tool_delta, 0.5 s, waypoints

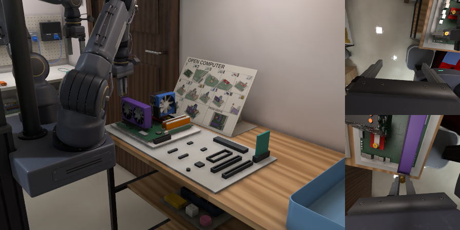R -218 396 1376, -1 100 0, -52 0 -86, 16. L -424 243 1453, 0 100 0, 67 0 -74, 110. Base. Camera 1315, 0 34 94, 100 0 0

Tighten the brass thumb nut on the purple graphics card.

R501499500500500499515 L500500500500500500500 B500500500
